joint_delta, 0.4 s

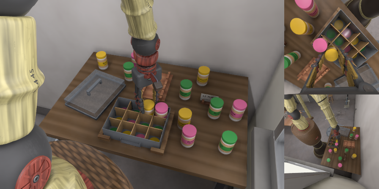R joints -16 27 40 95 0 17 -49, 506 140 88, 1 0 -100, -91 41 -1, 47. Torso joints 350. Base. Camera 46 -237 766, 52 45 -72, 63 -78 -4

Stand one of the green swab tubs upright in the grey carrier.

R499501500499500499501514 B500500500
